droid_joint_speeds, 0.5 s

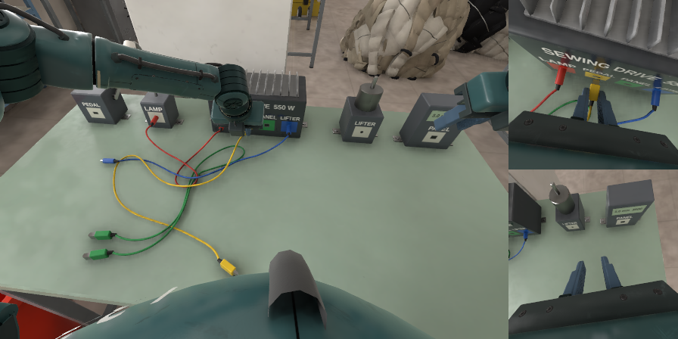R joints 76 67 -61 116 73 -83 37, 497 -296 1008, 50 7 -86, 15 -99 0, 30. L joints 99 22 -117 86 70 -55 76, 603 99 866, 50 0 -87, 2 -100 1, 16. Torso joints 349. Base. Head 7 48. Camera 107 10 1275, 66 8 -74, 12 -99 0

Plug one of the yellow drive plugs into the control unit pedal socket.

[0.00, 0.00, 0.00, 0.00, 0.00, 0.00, 0.00, 0.73, -0.02, -0.02, 0.02, -0.10, 0.04, 0.02, -0.08, 1.00, 0.000, 0.000, 0.000, 0.000, 0.00, 0.00]
